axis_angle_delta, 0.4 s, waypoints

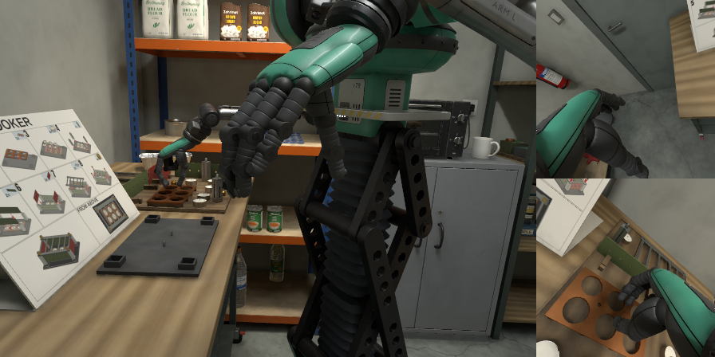R 308 -413 915, 0 1 -100, 86 -51 0, 24, tips 15 27 124, 24 66 125, 6 66 125, -10 40 66, -22 40 60. L 392 337 1113, 0 1 -100, -100 1 0, 96, tips 15 12 123, 21 -106 124, 4 -106 125, -13 -107 122, -28 -104 102. Base. Camera 577 621 1191, -48 -84 -24, -87 49 3

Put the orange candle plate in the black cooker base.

right position: -0.1 0.5 -2.6; rotation: -0.92 0.38 0.00 1.0; gripper: 2.4; thumb: 0.0 0.1 0.0; index: 0.0 0.0 0.0; middle: 0.0 0.0 0.0; ring: 0.0 0.0 -0.1; little: 0.0 0.0 0.0
left position: 0.0 0.0 0.0; rotation: -0.97 0.26 0.04 0.1
base: 0.0 0.0 0.0
